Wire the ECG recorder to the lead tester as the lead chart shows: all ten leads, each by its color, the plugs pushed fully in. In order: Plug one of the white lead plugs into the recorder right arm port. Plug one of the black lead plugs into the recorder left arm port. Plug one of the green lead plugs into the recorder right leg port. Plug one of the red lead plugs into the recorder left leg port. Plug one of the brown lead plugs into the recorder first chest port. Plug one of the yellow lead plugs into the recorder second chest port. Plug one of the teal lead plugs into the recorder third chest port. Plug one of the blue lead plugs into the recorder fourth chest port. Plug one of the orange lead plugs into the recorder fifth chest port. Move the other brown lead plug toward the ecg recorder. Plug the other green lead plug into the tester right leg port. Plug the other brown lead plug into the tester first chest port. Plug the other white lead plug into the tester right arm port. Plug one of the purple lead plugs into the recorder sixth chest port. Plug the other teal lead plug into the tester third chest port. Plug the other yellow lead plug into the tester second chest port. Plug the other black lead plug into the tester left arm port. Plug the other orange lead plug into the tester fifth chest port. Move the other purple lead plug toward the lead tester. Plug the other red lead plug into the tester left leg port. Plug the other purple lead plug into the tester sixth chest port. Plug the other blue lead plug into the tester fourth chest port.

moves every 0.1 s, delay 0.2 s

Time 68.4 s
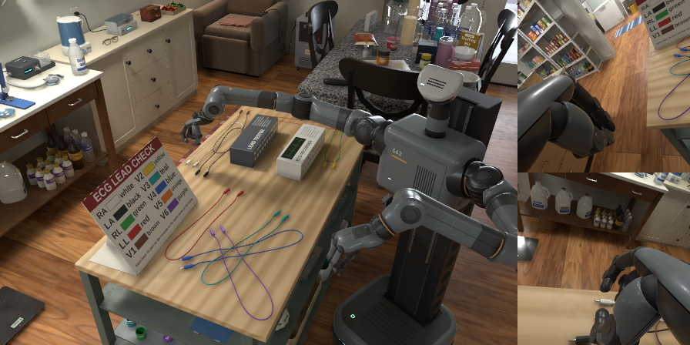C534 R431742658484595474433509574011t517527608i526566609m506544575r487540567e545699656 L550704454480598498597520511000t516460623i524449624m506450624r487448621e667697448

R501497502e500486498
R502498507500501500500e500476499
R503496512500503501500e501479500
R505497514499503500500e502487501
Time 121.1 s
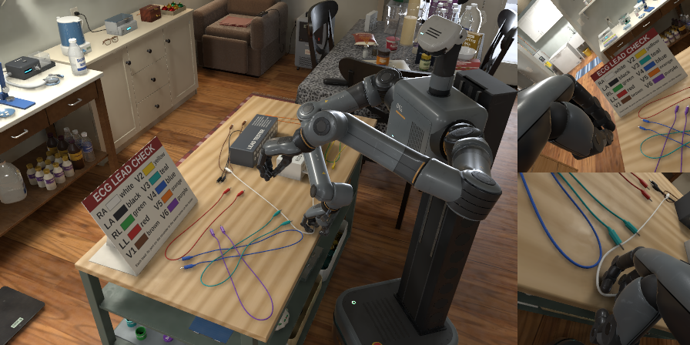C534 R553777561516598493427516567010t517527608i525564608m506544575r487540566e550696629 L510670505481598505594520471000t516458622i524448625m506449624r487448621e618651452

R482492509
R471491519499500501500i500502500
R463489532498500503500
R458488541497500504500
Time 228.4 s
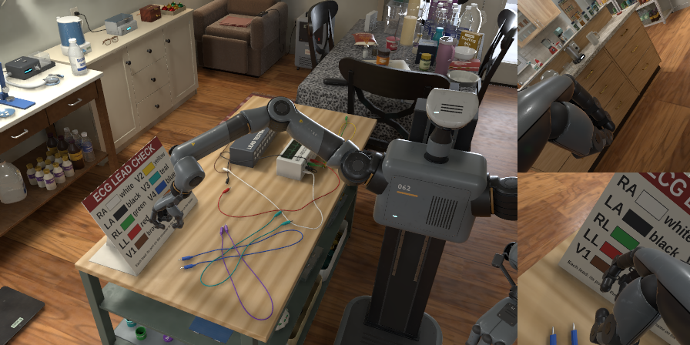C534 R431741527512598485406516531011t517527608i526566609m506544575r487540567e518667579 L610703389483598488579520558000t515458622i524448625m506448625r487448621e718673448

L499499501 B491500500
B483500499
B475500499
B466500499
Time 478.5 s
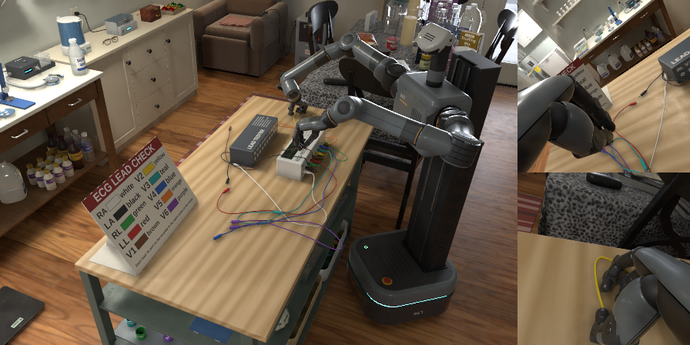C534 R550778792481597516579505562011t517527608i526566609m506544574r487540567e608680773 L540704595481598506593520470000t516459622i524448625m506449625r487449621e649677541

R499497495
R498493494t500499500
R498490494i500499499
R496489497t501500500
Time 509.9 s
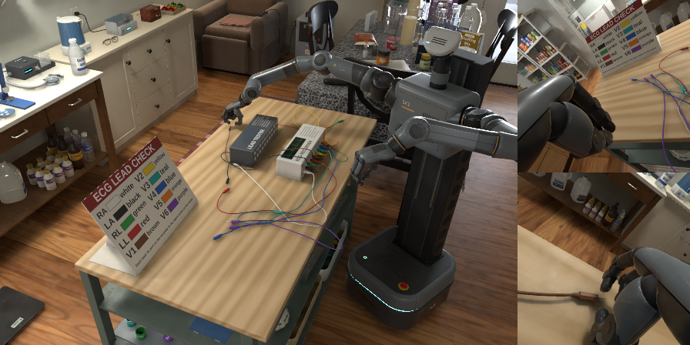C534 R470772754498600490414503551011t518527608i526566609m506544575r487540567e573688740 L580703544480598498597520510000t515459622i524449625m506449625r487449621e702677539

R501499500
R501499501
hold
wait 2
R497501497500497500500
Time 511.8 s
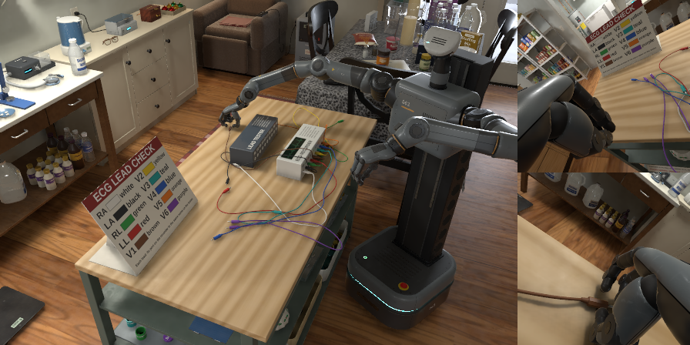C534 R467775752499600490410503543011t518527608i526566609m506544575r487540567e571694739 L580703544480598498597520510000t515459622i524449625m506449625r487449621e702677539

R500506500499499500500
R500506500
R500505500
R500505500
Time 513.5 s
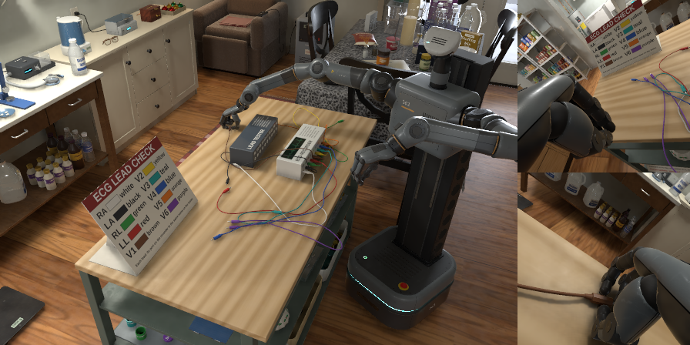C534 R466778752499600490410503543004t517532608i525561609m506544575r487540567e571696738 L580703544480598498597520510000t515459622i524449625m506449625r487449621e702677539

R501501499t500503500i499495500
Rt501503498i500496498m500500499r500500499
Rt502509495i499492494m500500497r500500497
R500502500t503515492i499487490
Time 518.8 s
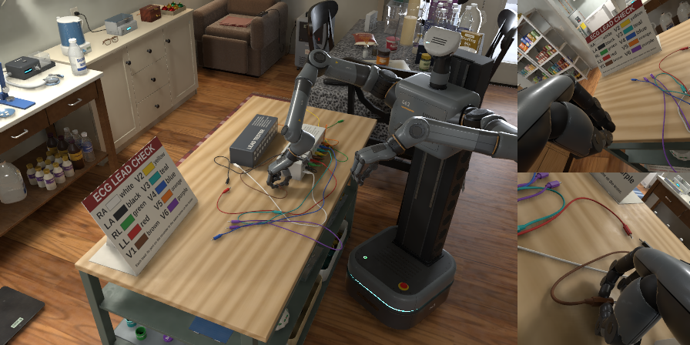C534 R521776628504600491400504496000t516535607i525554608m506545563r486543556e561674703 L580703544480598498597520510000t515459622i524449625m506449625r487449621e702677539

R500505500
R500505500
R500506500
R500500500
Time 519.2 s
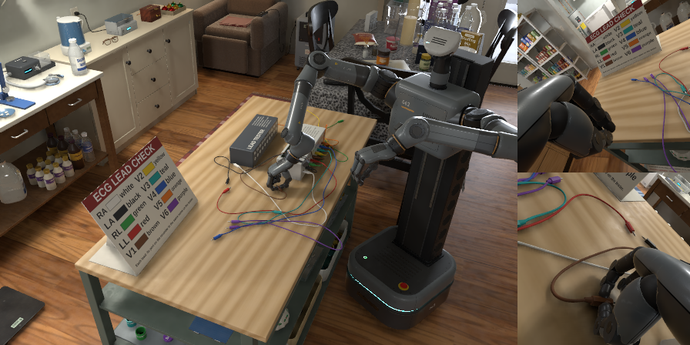C534 R521778628504600491400504496000t517535607i525554608m506545563r486543556e560676702 L580703544480598498597520510000t515459622i524449625m506449625r487449621e702677539

hold
hold
hold
hold
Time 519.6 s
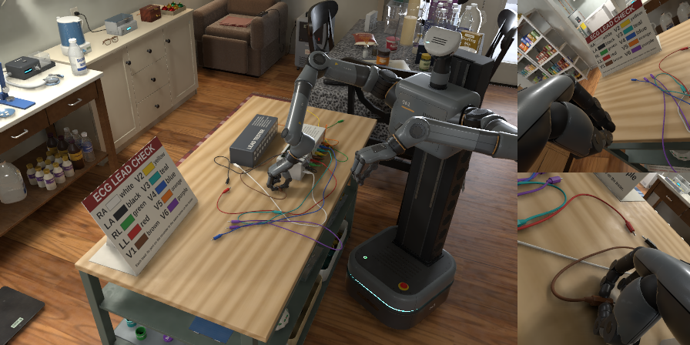C534 R521778628504600491400504496000t517535607i525554608m506545563r486543556e560676702 L580703544480598498597520510000t515459622i524449625m506449625r487449621e702677539

hold
Rt503509496i499492495
Rt500501500i500499500
Rt500499500i500501500
R500500500t500499500i500501500
Rt501498500i500502500
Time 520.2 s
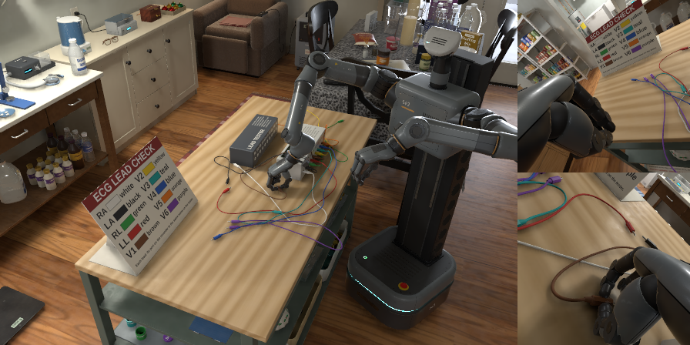C534 R521778628504600491400504496000t516534607i525555608m506545563r486543556e560676702 L580703544480598498597520510000t515459622i524449625m506449625r487449621e702677539

Rt501498500i500502500
R500499500t501492501i501510500m500499504r500499503
R500497500t501491501i501511500m500500506r500498506
R500484500500502501500t501495500i501508500m500500506r500497507
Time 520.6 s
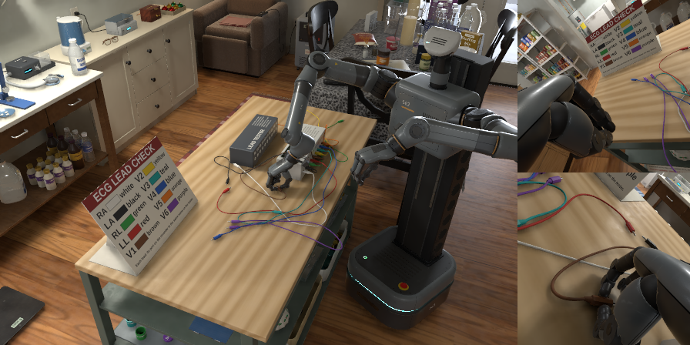C534 R521778628504600491400504496003t517531607i525557608m506545563r486543556e560676702 L580703544480598498597520510000t515459622i524449625m506449625r487449621e702677539

R500467501499506500500t500501500i500501501m500500506r500499506
R501452500498515500500m500500505r500500505
R500444501498525500500m500499504
R496443504498531500500
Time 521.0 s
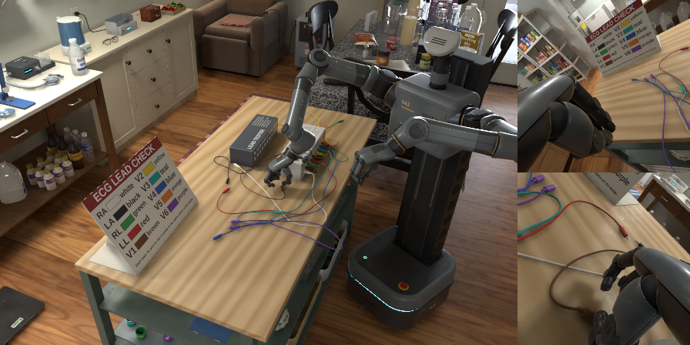C534 R521773628503600491400503498015t518524608i526567608m506545569r487540562e562673705 L579703544480598498597520510000t515459622i524449625m506449625r487449621e702677539

R490448510498533499500m500500502e507481495
R480460518498534500500m500500501e504488494
R471473525499534500500e501496495
R466485529498534500500
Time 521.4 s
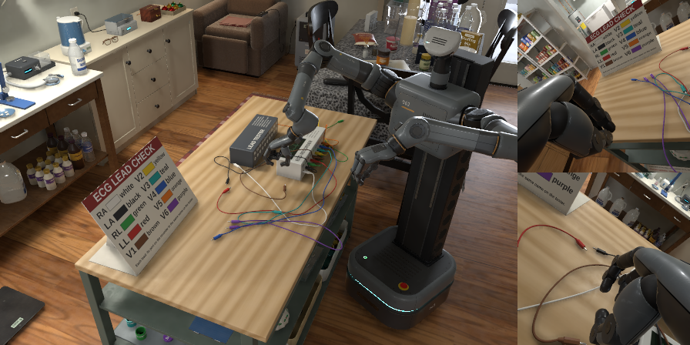C534 R519750630499599486406504535011t517527608i526566609m506544574r487540566e565665706 L580703544480598498597520510000t515459622i524449625m506449625r487449621e702677539

R464492530498534501500
R466496531499534502500
R468498530499533502500
R471498532499533502500
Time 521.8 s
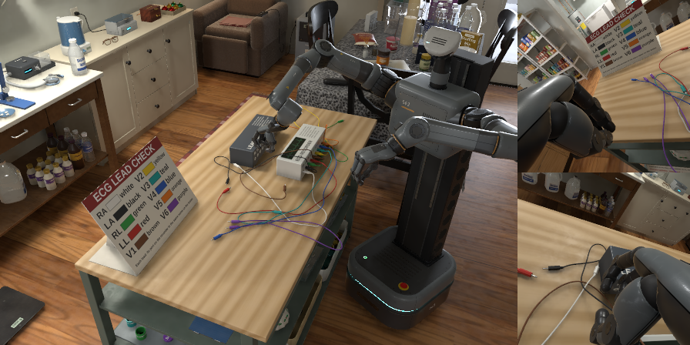C534 R504739642491599486441506580011t517527608i526566609m506544575r487540566e564665703 L580703544480598498597520510000t515459622i524449625m506449625r487449621e702677539

R475497534499533502500
R481496537499533502500
R487495539500533502500
R494493540500533503500
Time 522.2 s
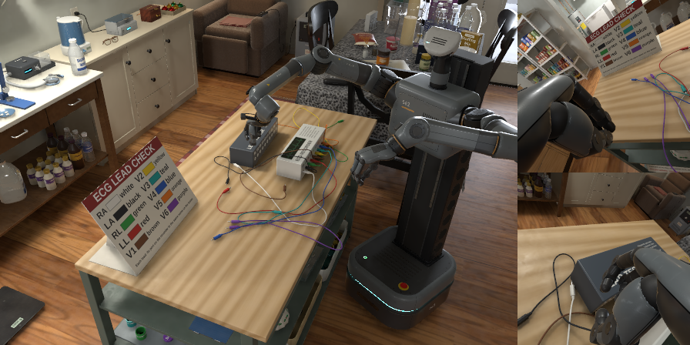C534 R493738654483598490481507598011t517527608i526566609m506544575r487540566e562670698 L580703544480598498597520510000t515459622i524449625m506449625r487449621e702677539

R500491541500533503500
R507490541501533502500
R512489540501533502500
R516489539501533502500
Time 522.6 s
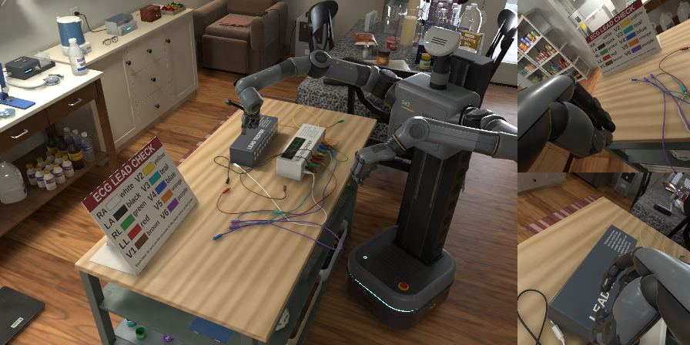C534 R488735674476597501537508593011t517527608i526566609m506544575r487540566e561673699 L580703544480598498597520510000t515459622i524449625m506449625r487449621e702677539

R519489539501534502500
R521491539501533502500e506496525
R522494539501533501500e508495525
R522502539502533501500e508499526
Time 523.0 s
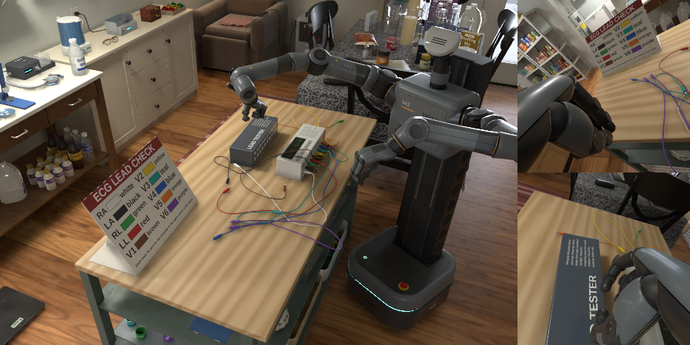C534 R494730692477596514577509563011t517527608i526566609m506544575r487540566e562673707 L580703544480598498597520510000t515459622i524449625m506449625r487449621e702677539

R520511536502531501500e506504525
R513522525501527500500
R505527511501521500500
R501519503501512500500
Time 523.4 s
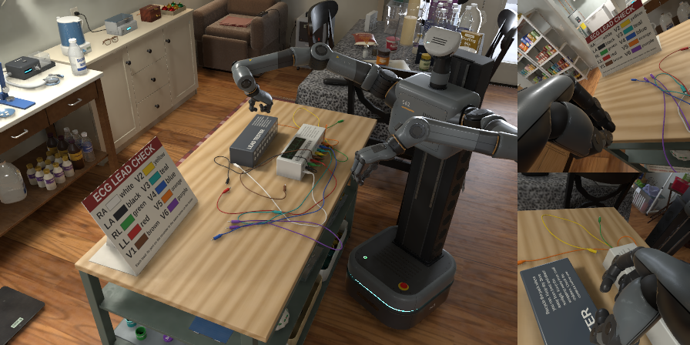C534 R504731709485595526598510519011t517527608i526566609m506544575r487540566e565673719 L580703544480598498597520510000t515459622i524449625m506449625r487449621e702677539

hold
hold
R501499500
B500500501
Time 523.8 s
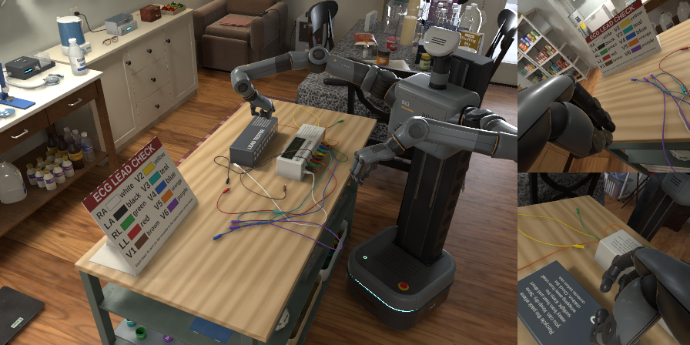C534 R505738712491595530599510499011t517527608i526566609m506544575r487540566e564677720 L579703544480598498597520510000t515459622i524449625m506449625r487449621e702677539

B500500508
B500500521
R500499498 L501500499 B500500537
B500500551
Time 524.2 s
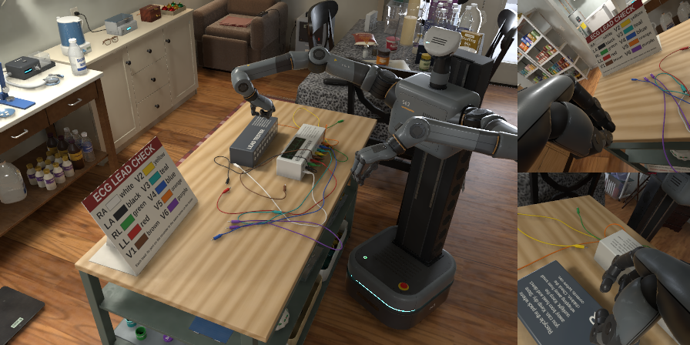C534 R505738711490595529599510500011t517527608i526566609m506544575r487540566e564677719 L580703544480598498597520510000t515459622i524449625m506449625r487449621e703677539

R501499497 L503500497 B500500561
B500500567
R500500499 B500500571
B500500572
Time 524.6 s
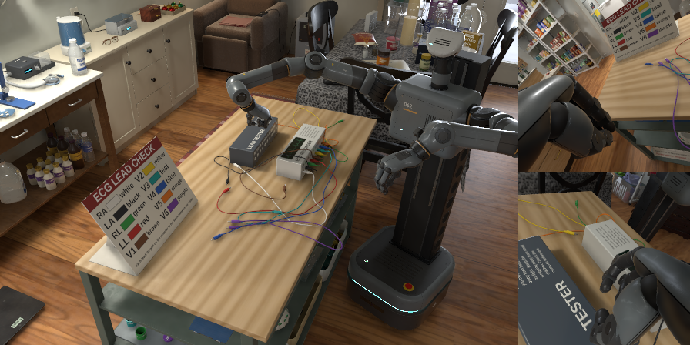C534 R500738686486595527598510514011t517527608i526566609m506544575r487540566e558677702 L598703531481598495595520524000t515459622i524449625m506449625r487449621e720677543

B500500571
B500500566
B500500557
B500500544
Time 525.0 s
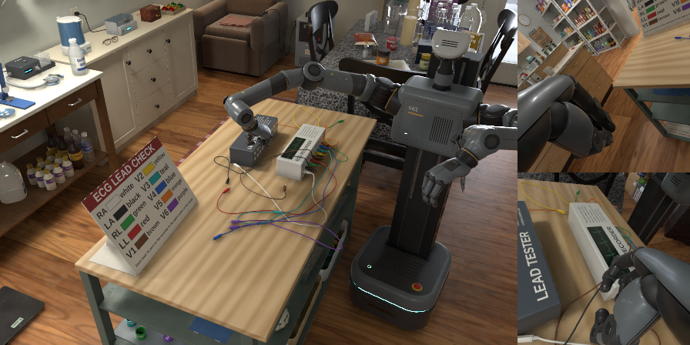C534 R500738646481595524593510535011t517527608i526566609m506544575r487540566e553677675 L629703516482598491588520544000t515459622i524449625m506449625r487449621e746677554

R499500502 B500500531
R499500503 L498500501 B500500516
R499500503 L497500501 B503500504
B510500498
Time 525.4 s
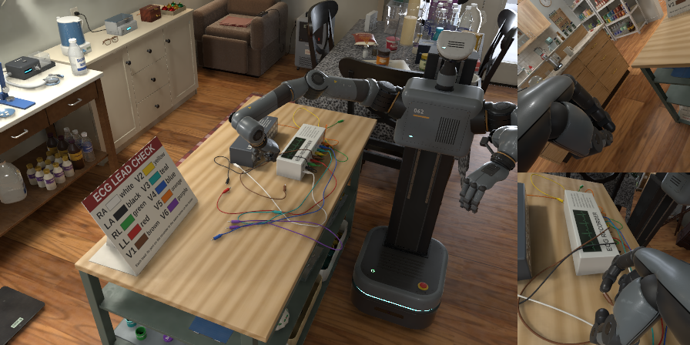C534 R505738621477595521587510548011t517527608i526566609m506544575r487540566e553677656 L652703510483598488580520556000t515459622i524449625m506449625r487449621e761677565

B521500498
B532500500
B542500500
B550500500
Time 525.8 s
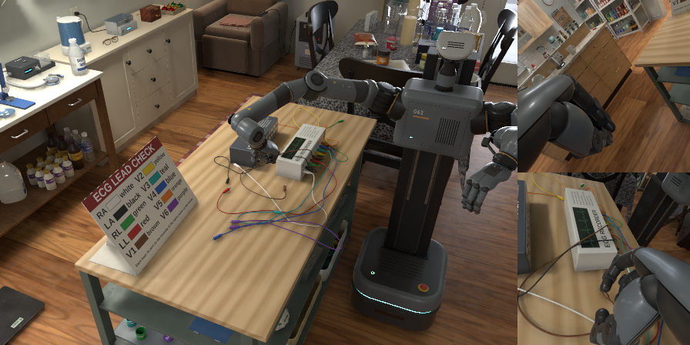C534 R504738617477595520587511548011t517527608i526566609m506544575r487540566e551677652 L650702507483598488580521556000t515459622i524449625m506449625r487449621e760677561

B556500500
B561500500
B564500500
B564500500
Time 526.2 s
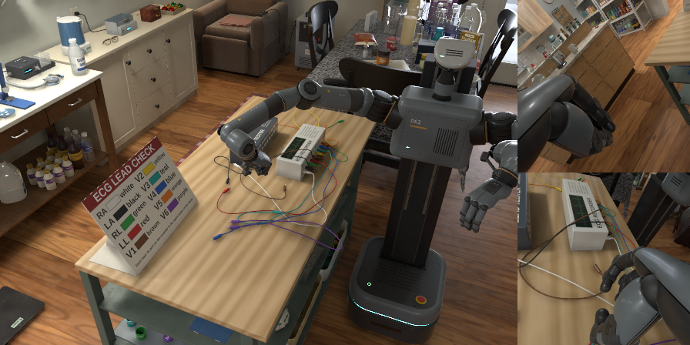C534 R495738597477595521587510548011t517527608i526566609m506544575r487540566e542677633 L642703487483598488580520556000t515459622i524449625m506449625r487449621e751677542

B563500500
B560500500
B554500500
B546500500
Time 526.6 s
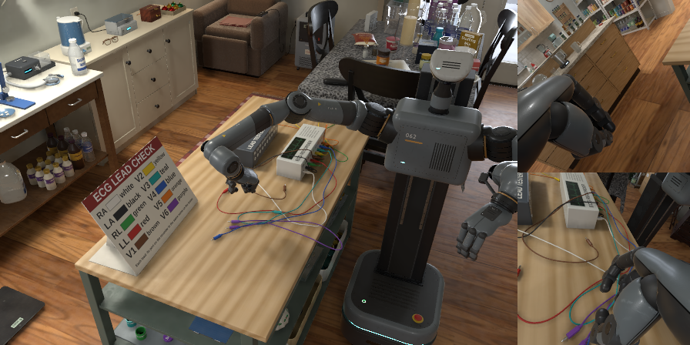C534 R485738574477595521587510548011t517527608i526566609m506544575r487540566e531677607 L632703464484598488580520556000t515459622i524449625m506449625r487449621e740677516

B538500500
B528500500
B517500500
B507500499
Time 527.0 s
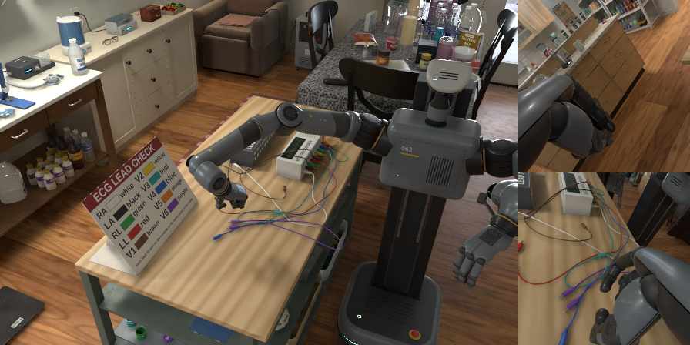C534 R475738552477595521587510548011t517527608i526566609m506544575r487540566e523677588 L622703442484598488580520556000t515459622i524449625m506449625r487449621e732677497

B501500496
B499500490
R500500501 B499500482
B500500474
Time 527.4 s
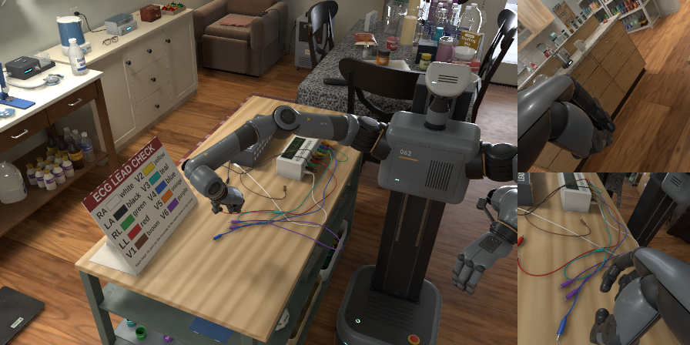C534 R474738548477595521587510548011t517527608i526566609m506544575r487540566e521677584 L620703438483598488580520556000t515459622i524449625m506449625r487449621e729677493

R499501501 L498500500 B500500468
B500500463
B500500457
R500499501 B500500451
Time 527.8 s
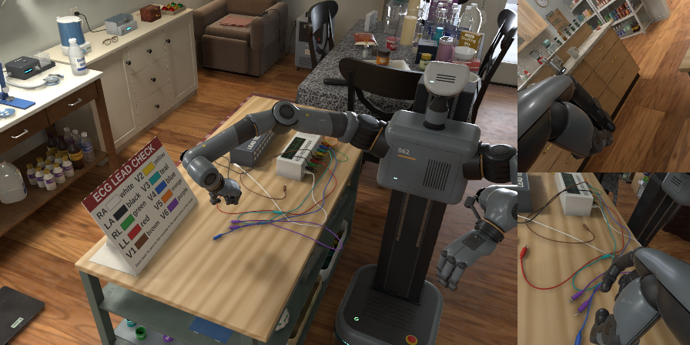C534 R471738559478595522590510543011t517527608i526566609m506544575r487540566e521677594 L611703440483598489583520551000t515459622i524449625m506449625r487449621e722677487

L499500500 B500500445
B500500440
R500501501 B500500436
B500500432
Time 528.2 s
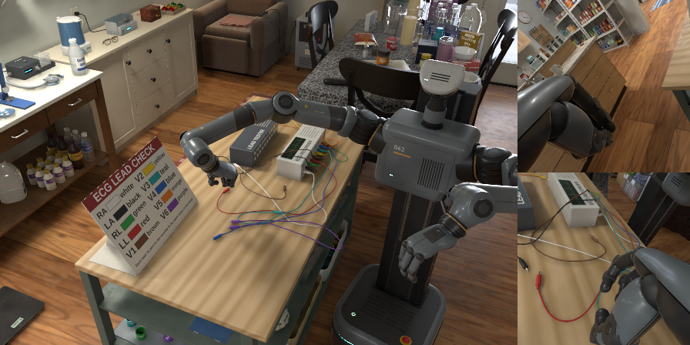C534 R468738588482595525595510528011t517527608i526566609m506544575r487540566e522677612 L587703448481598492590520538000t515459622i524449625m506449625r487449621e706677478

B500500427
R500499501 L500500501 B500500423
B500500421
B500500418
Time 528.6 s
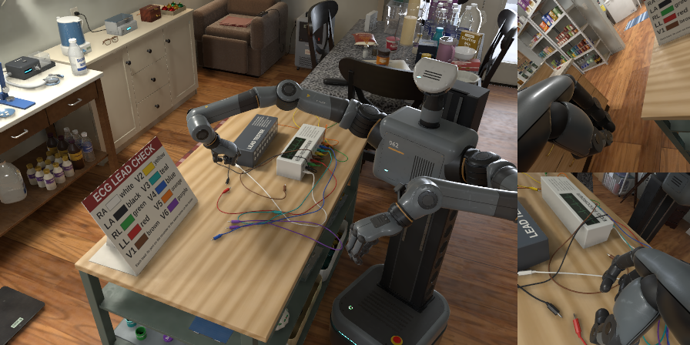C534 R471738625488595528599510508011t517527608i526566609m506544575r487540566e529677638 L559703464480598496596520518000t515459622i524449625m506449625r487449621e681677469

B500500416
B500500416
B500500415
R501500500 B500500415
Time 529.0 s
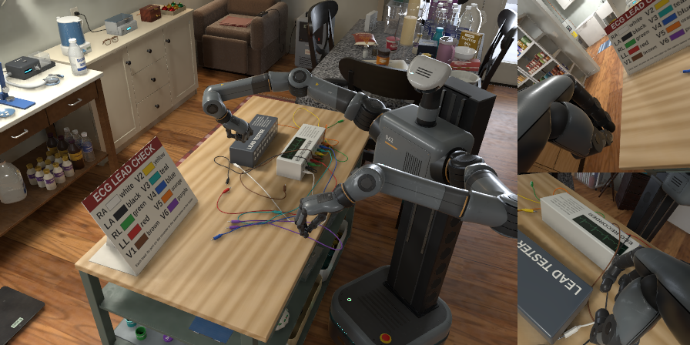C534 R483738668495595531598510484011t517527608i526566609m506544575r487540566e543677666 L530703490480598501598520494000t515459622i524449625m506449625r487449621e650677465

B500500414
B500500416
B500500418
B500500420
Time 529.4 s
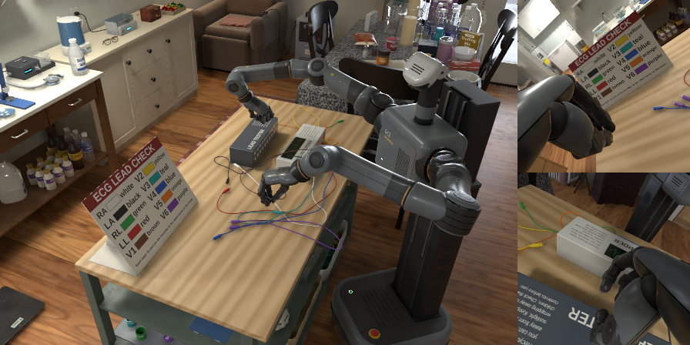C534 R508738707503595531591510460011t517527608i526566609m506544575r487540566e565677691 L508703524481598506593520470000t515459622i524449625m506449625r487449621e617677469

B500500422
B500500425
B500500430
B500500434
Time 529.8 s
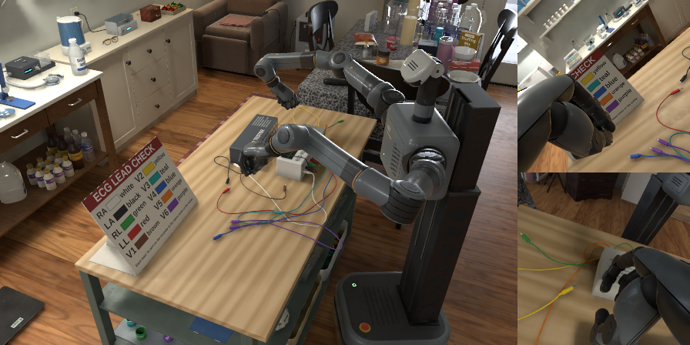C534 R539738738510595529579510439011t517527608i526566609m506544575r487540566e591677708 L495703560483598511583520448000t515459622i524449625m506449625r487449621e588677481

R500499499 B500500439
B500500444
L500500499 B500500449
B500500455
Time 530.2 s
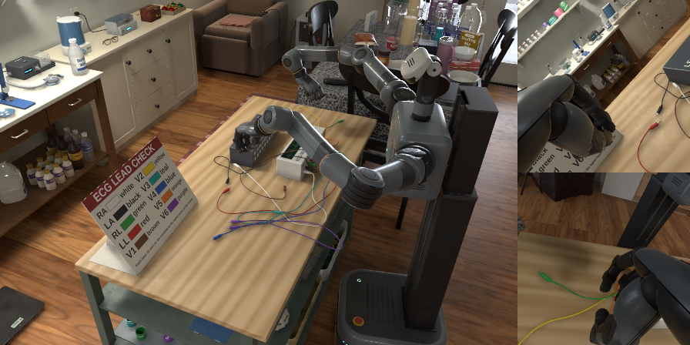C534 R571738758516595526565510424011t517527608i526566609m506544575r487540566e615677718 L492703592485598514571520433000t515459622i524449625m506449625r487449621e566677495

R499500499 L500500498 B500500461
B500500467
B500500474
B500500480
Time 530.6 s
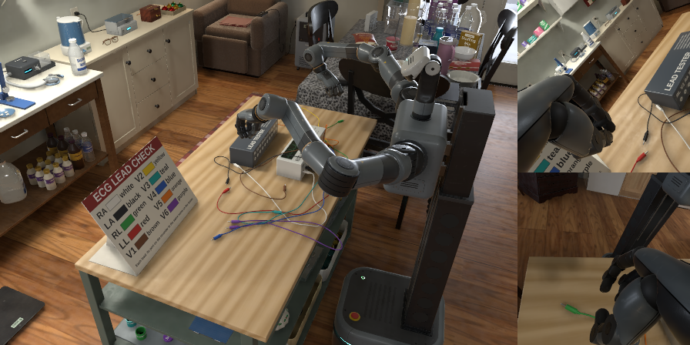C534 R595738767519595524553510416011t517527608i526566609m506544575r487540566e633677721 L493703615487598516561520423000t515459622i524449625m506449625r487449621e553677508

R499499500 B500500487
L500500498 B500500494
R499500499
hold
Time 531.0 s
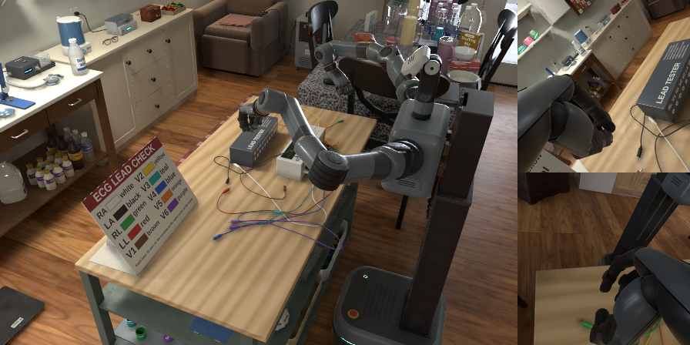C534 R606738770521595523548510413011t517527608i526566609m506544575r487540566e641677722 L495703624488598516556520419000t515459622i524449625m506449625r487449621e548677514

hold
hold
hold
R500503500e500503500 L500503500e500503500
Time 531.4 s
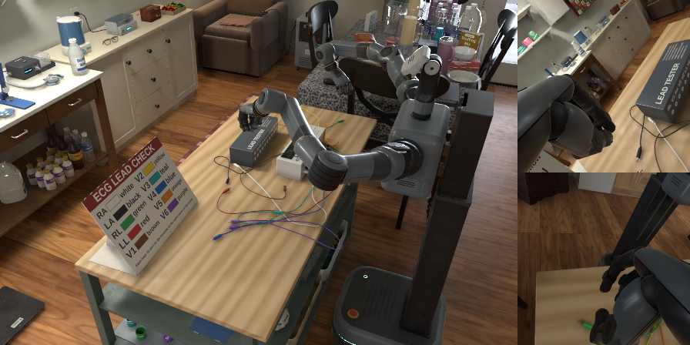C534 R606738770521595523548510413011t517527608i526566609m506544575r487540566e641677722 L495703624488598517555520419000t515459622i524449625m506449625r487449621e548677514

R500510500e500511500 L500510500e500510500
R500518500e500518500 L500519500e500518500
R500524500e500522500 L500524500e500522499
R500525500e500522500 L500525500e500523499
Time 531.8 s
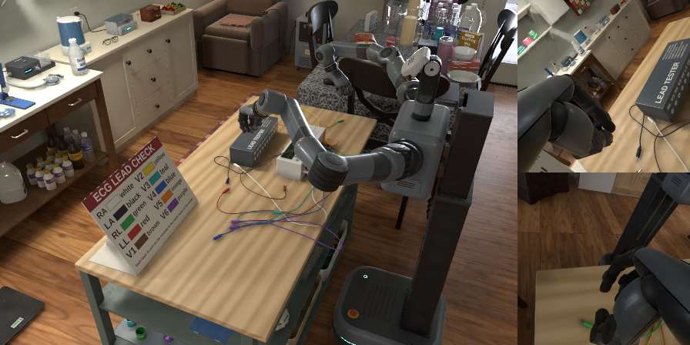C534 R606740770521595523548510413011t517527608i526566609m506544575r487540566e641679722 L495705624488598517556520419000t515459622i524449625m506449625r487449621e548679514

R500523500e500522500 L500522500e500522500
R500517500e500520500 L500516500e500520501
R500509500e501513500 L500509500e500513501
R501502500
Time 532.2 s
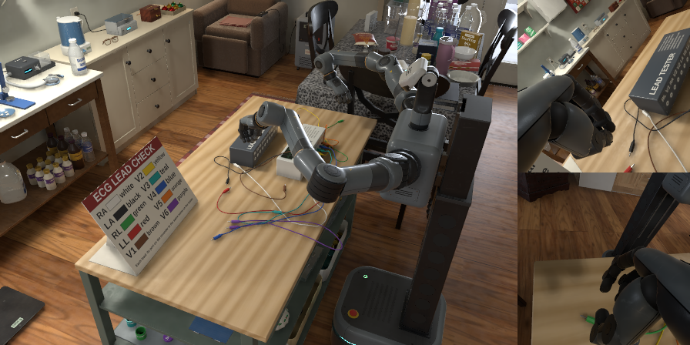C534 R606751770521595523548510413011t517527608i526566609m506544575r487540566e641689722 L495716624488598517556520419000t515459622i524449625m506449625r487449621e548689514

L501500500
hold
hold
R494518497500508500500
